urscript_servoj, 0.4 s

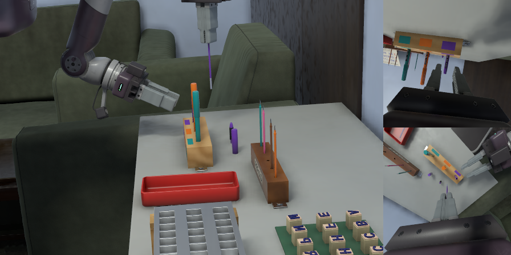R joints -24 45 18 76 -1 41 -16, 494 2 233, 0 -1 -100, -65 76 -1, 3. L joints -22 60 63 80 0 -88 0, 413 44 92, 84 -34 -43, 38 93 -1, 30. Torso joints 825. Base. Camera 165 -1286 466, 20 93 -31, 97 -23 -6
servoj([-0.4203, 0.7906, 0.3103, 1.3314, -0.0198, 0.7124, -0.2748]) # right
rq_move(248) # right
servoj([-0.3924, 1.0540, 1.0956, 1.3934, 0.0016, -1.5318, 0.0072]) # left
rq_move(175) # left
set_torso([0.825])
set_base([0.000, 0.000, 0.0000])

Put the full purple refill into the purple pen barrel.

servoj([-0.4924, 0.7481, 0.3493, 1.3986, -0.0073, 0.6521, -0.3278]) # right
rq_move(255) # right
servoj([-0.3908, 1.0546, 1.0947, 1.3926, -0.0005, -1.5303, 0.0068]) # left
